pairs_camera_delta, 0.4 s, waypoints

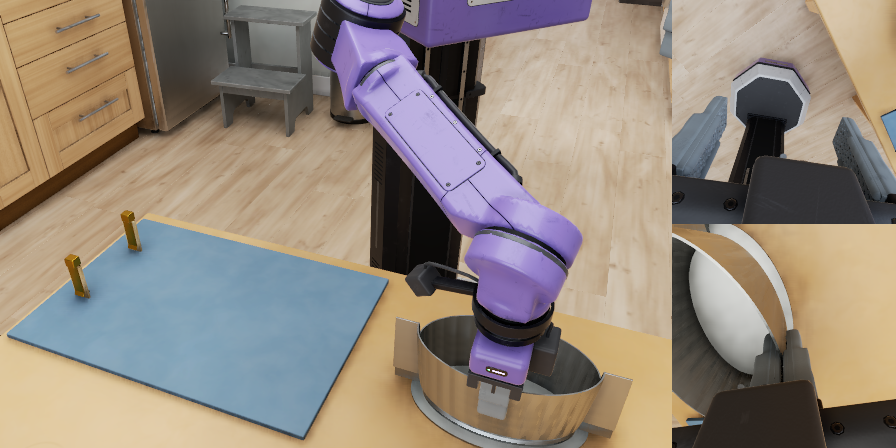R 163 181 650, 5 77 64, -38 61 -70, 6. L 429 -212 730, 1 83 56, -91 24 -34, 94. Base. Camera 1349, -1 -83 -56

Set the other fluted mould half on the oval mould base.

R: position x=+2 y=+15 z=+17 rotation rx=-0.2 ry=+0.0 rz=+0.0 grip=-6 | L: position x=+0 y=+0 z=+0 | base forward=+0 left=+0 turn_left=+0.0
